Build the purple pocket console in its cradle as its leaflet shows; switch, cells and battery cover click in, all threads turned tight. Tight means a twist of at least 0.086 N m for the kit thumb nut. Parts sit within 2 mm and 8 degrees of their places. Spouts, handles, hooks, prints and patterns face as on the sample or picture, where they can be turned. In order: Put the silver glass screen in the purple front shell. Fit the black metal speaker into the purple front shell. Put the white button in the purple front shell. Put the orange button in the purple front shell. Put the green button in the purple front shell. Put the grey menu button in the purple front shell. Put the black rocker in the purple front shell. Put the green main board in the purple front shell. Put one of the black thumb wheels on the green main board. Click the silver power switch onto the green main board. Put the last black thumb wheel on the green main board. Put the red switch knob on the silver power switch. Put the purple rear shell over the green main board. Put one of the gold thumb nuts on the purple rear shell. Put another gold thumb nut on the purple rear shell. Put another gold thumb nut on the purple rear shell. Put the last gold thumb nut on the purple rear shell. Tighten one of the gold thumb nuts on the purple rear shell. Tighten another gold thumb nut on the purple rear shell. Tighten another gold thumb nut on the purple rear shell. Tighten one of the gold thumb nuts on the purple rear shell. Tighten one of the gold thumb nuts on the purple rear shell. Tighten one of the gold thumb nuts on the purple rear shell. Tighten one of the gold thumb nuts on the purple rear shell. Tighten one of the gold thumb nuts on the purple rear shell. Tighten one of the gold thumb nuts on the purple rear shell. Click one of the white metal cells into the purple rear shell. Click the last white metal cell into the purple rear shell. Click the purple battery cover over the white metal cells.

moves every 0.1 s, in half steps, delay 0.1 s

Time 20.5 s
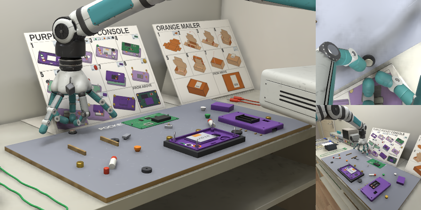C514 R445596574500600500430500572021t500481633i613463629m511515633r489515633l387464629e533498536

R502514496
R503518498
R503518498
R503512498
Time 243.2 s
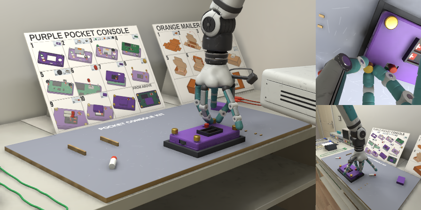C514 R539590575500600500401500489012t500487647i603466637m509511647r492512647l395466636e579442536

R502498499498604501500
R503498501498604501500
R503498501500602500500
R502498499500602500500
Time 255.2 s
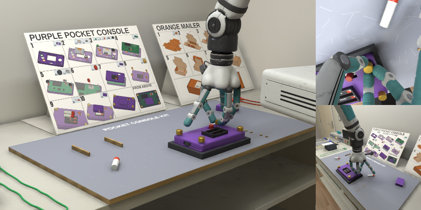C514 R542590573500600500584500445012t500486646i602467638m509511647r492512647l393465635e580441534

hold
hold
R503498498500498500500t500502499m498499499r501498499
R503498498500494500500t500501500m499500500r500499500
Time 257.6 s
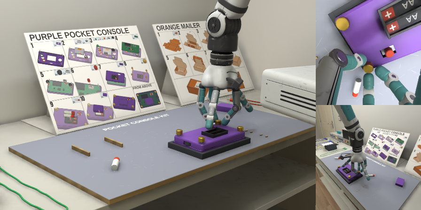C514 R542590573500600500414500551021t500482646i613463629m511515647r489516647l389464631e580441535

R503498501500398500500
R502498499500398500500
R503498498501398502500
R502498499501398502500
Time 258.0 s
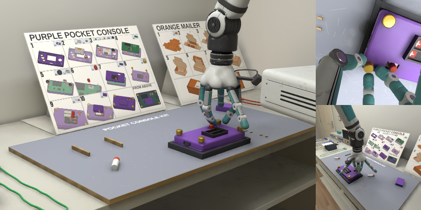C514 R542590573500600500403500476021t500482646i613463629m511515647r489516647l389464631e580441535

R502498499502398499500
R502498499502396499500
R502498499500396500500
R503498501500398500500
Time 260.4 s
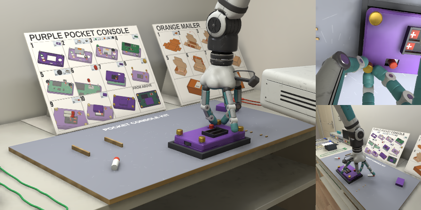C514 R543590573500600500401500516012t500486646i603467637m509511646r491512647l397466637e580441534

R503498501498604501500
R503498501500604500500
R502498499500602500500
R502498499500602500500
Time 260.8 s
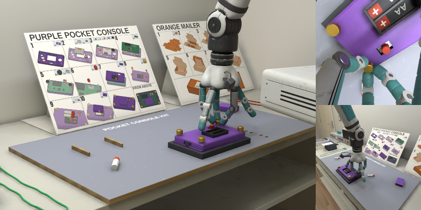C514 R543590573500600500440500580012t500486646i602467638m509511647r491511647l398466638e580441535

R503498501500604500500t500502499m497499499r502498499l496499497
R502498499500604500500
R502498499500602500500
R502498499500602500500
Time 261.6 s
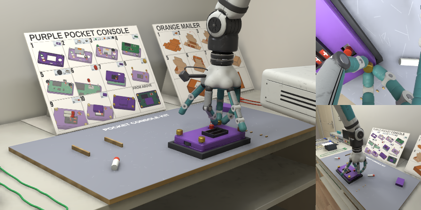C514 R543590573500600500578500562012t500486646i602467638m509511647r491512647l395466636e580441534

R503498501500602500500
R502498499500602500500
R502498499500602500500
R502498499500602500500
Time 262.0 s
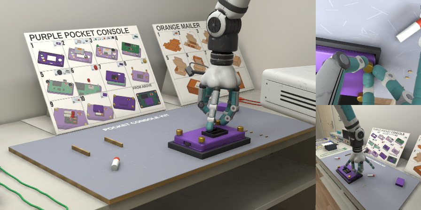C514 R542590573500600500600500500012t500486646i602467638m509511647r492512647l395466636e580441535

R502498499500584500500
R502498499500544500500
hold
hold
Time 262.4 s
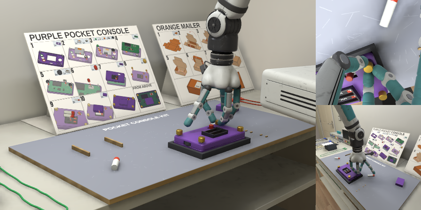C514 R542590573500600500583500445012t500486646i602467638m509511647r492512647l395466636e580441535

Rr502498499
Rt500501500m499500500r501499500l499500500
Rt500499500m500501500r500501500
hold
Rt500499500m501501500r499501500l500500501
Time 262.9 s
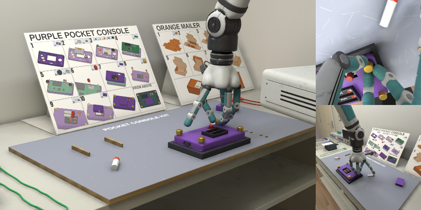C514 R542590573500600500584500445013t500485646i602467638m509511647r492512647l396466637e580441535

Rt500499500m501501500r499501500
Rt500497500m502503500r498503500
Rt500498500l501500500
Rt500498500i503499498m502503500r498502500l497499498
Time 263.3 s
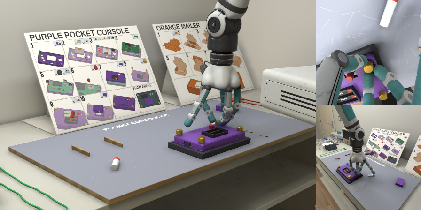C514 R542590573500600500584500445018t500483646i602467638m511513647r490514647l396466637e580441535

Ri507498495m501502500l495498496
Ri508498494m500501500l495499496
Ri507498495l496499496
Rl494498495
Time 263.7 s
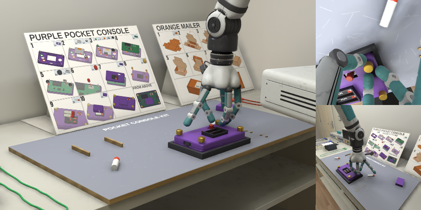C514 R542590573500600500584500445021t500482646i608465633m512515647r489515647l394465635e580441535

R504490500
R503482498500496500500i501499499
R500474496500478500500i503499497
R496470493500456500500t500499501l499500499
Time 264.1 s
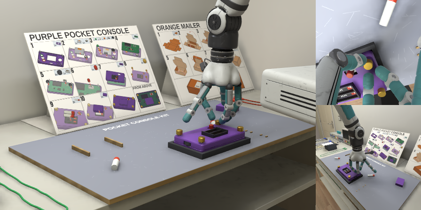C514 R543589573500600500584500446021t500482646i610464632m511515647r489515647l389464631e581440533

R491478489501426502500l499500499
R486490485500402500500
R485498483500392500500
R486498485500392500500
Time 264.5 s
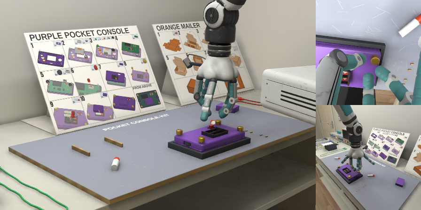C514 R540584570500600500600500495022t500481647i611464631m511515647r489515647l388464630e582438530

R488498484500392500500
R486498485500390500500
R486498485500390500500
R485498483498390501500
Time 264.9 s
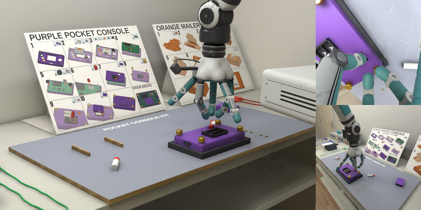C514 R537585567500600500572500570022t500481647i611464631m511515647r489515647l388464630e581438529

R487500482498390501500
R488500484501390502500
R488498484501390502500
R486498485500392500500
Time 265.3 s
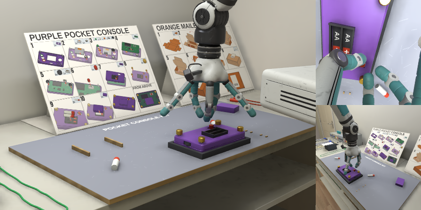C514 R533585563500600500487500599022t500481647i611464631m511515647r489515647l388464630e579438527

R485498483500392500500
R485498483500390500500
R488498484500390500500
R488498484500390500500
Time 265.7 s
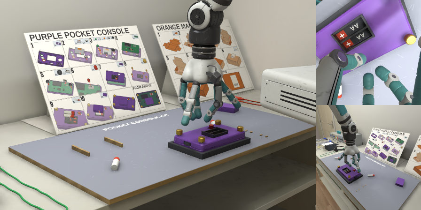C514 R529585560500600500419500558022t500481647i611464631m511515647r489515647l388464630e578439526

R485498483500392500500
R485498483500392500500
R485498483500390500500
R486498485500390500500
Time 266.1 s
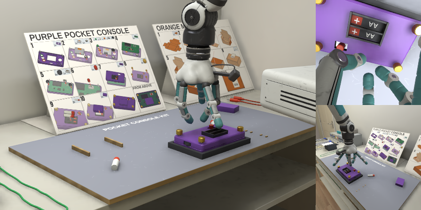C514 R525585557500600500402500480022t500481647i611464631m511515647r489515647l388464630e576439525

R488498484500390500500
R488498484500392500500
R488498484501392502500
R485498483501390502500
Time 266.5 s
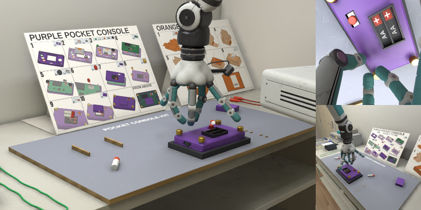C514 R522585553500600500448500415022t500481647i611464631m511515647r489515647l388464630e574440524

R485498483500390500500
R486498485500392500500
R488498484500392500500
R488498484500396500500
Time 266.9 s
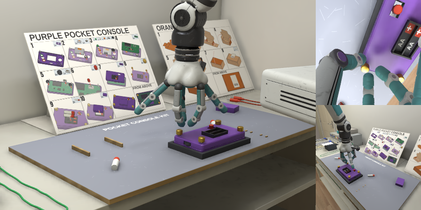C514 R518585550500600500527500404022t500481647i611464631m511515647r489515647l388464630e573440522

R489498486500406500500
R491502489500432500500
R497508495500460500500
R501508497498482501500
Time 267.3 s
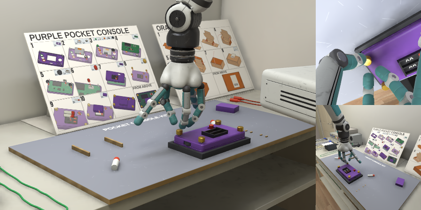C514 R516585547500600500577500436022t500481647i611464631m511515647r489515647l388464630e571441521

hold
hold
R503506501
R503516501
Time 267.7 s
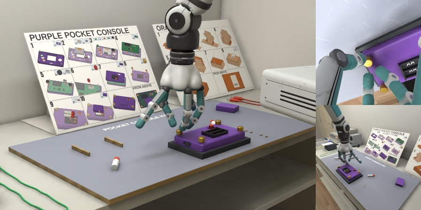C514 R516586547500600500580500440022t500481647i611464631m511515647r489515647l388464630e570441522

R502518499
R502514499
R502508499
R503502501
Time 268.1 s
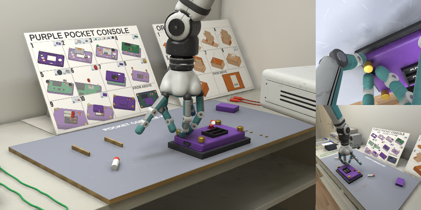C514 R515590547500600500580500439022t500481647i611464631m511515647r489515647l388464630e568443523

hold
hold
R503498498503502501500t500503500m498498500r501498500
R503498498503504501500t500506500m497496500r503495500
R502498499500510500500m497495500
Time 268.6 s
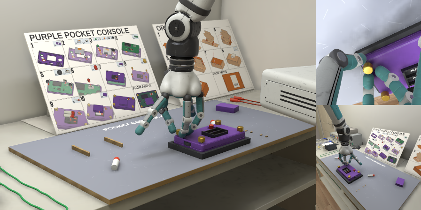C514 R515590548500600500579500439022t500481647i611464631m511515647r489515647l388464630e567443523

R502498499498522501500t500506499m496495499r504495499
R502498499500554500500t500501499m496495499r501499499
R503498501500584500500t500503499m499499499r501498499
R502498499500600500500t500505497i500500499m498498498r502495497l503501502
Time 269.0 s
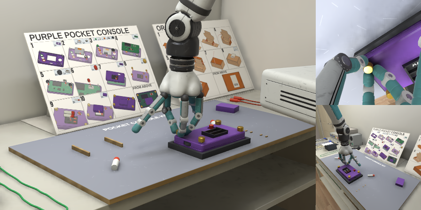C514 R516590547500600500565500424012t500486648i611464631m508511647r492512648l388464630e568443523

R502498499500602500500i498500501l505502505
R502498499500602500500i498501502m497498498l506502505
R502498499501604502500t500504498i499500501l506502505
R502498499501604502500m496498498l504501503
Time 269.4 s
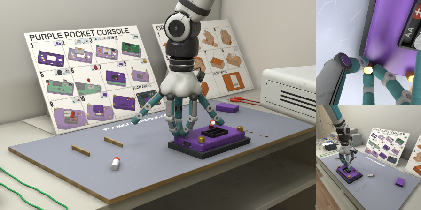C514 R515590547500600500495500400012t500487647i607465635m509511647r492512647l391465633e567443523

R503498501500602500500l504501503
R503498501498602501500
R503498501498602501500
R503498501500602500500
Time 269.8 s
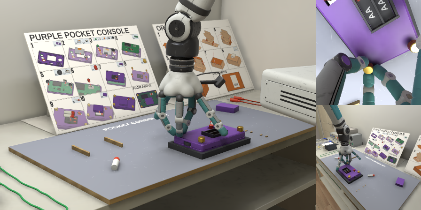C514 R516590547500600500427500432012t500487647i607465634m509511647r492512647l397466637e567443523

R502498499500602500500
R502498499500604500500
R503498501500604500500
R503498501500602500500i499500501m496499498l501500501
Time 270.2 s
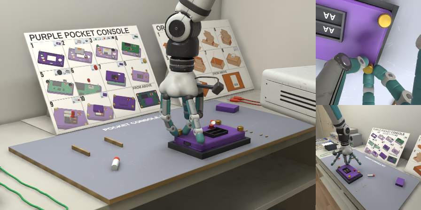C514 R516590547500600500400500502012t500487647i607465634m509511647r492512647l397467638e567443523

R503498501501602502500
R502498499501602502500
R502498499498604501500l499500499
R503498501498604501500
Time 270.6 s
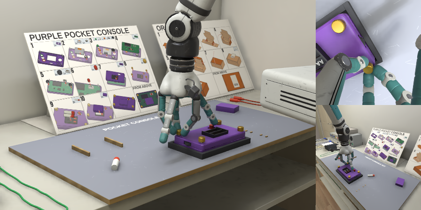C514 R516590547500600501423499564012t500487647i607465635m509511647r492512647l398467638e567443523

R503498501500602500500
R503498498500602500500r502496498l501500500
R503498498500602500500
R503498501500602500500
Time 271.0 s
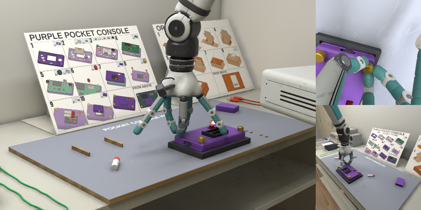C514 R515590547500600500499500600012t500487647i606465635m508511646r492512647l397467637e567443523

R502498499501604502500
R503496498501604502500
R503496498500602500500
R503498501498602501500
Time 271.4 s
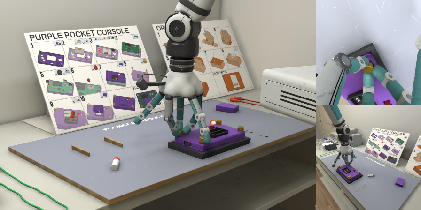C514 R516590547500600501570500572012t500487647i606465635m508511646r492512647l399467638e568443523

R503498501500602500500
R502498499500602500500
R502498499501594502500
R502498499501556502500
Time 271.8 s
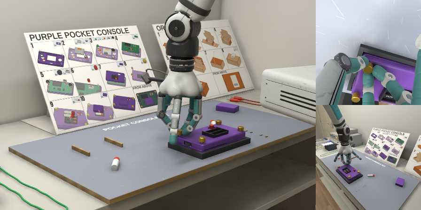C514 R516590547500600500600500504012t500487647i606465635m508511646r492512647l399467638e567443523

R502498499500518500500
hold
hold
Rt500503499m498498499r501497499
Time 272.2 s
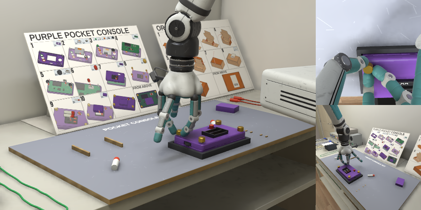C514 R515590547500600500598500479012t500487647i606465635m508511646r492512647l399467638e567443523

R502498499500496500500t500501500m500499500r500499500
R502498499500490500500t500499500m500501500r500501500
R503498498500478500500m500501500r500501500
R503498498501446502500t500499500r499501500
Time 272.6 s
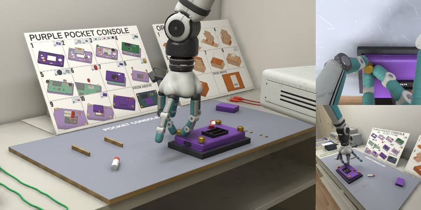C514 R515590547500600500599500484014t500486647i606465635m509512647r491513647l399467638e567443523

R503498501501414502500t500499500m501501500r499501500
R503498501500400500500t500496500m502503500r498503500
R503498501500398500500t500495499r498504499
R502498499500398500500i501500499r498502500l499500499
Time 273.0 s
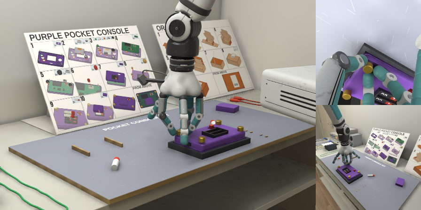C514 R515590547500600500589500546018t500483647i606465635m510514647r490514647l399467638e568443523

R502498499500398500500t500499500i503499497r499501500l494498496
R502498499500398500500i505499496m501500500l492498494
R504498500500398500500i505499495l491497493
R504498500500396500500
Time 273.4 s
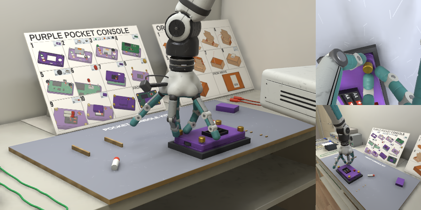C514 R515590547500600500533500595022t500481647i610464632m511515647r489516647l393465634e567443523

R502498499500396500500i502499498l496499497
R502498499500398500500i502499498
R502498499500398500500l499500499
R503498501500398500500
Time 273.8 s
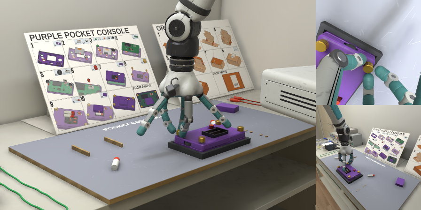C514 R515590547500600500457500590022t500481647i612463629m511515647r489516647l387463629e568443523

R503498501501398502500
R502498499501398502500l497499497
R502498499502396499500l497499497
R502498499502396499500
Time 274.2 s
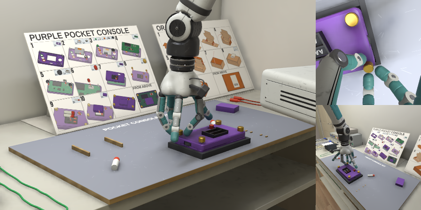C514 R515590547499600500406499535022t500481647i613463629m511515647r489516647l390464631e568443523

R503498498500398500500l497499497
R503498498500398500500
R503498501500398500500
R503498501500398500500
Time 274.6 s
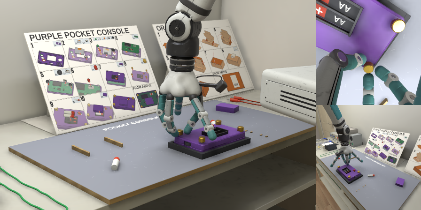C514 R516590547500600500409500460022t500481647i613463629m511515647r489516647l389464631e568443523

R502498499500398500500
R502498499502398499500
R502498499502398499500
R503498498500396500500
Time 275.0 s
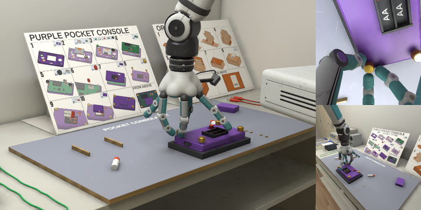C514 R515590547500600500462501407022t500481647i613463629m511515647r489516647l388464630e567443523

R504498500500396500500
R503498501500398500500
R502498499500398500500
R502498499500398500500
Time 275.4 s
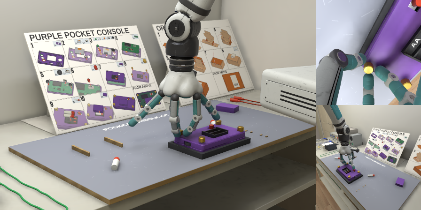C514 R515590547500600500538500407022t500481647i613463629m511515647r489516647l388464630e567443523

R502498499500408500500
R503498501501444502500
hold
R503498498500498500500
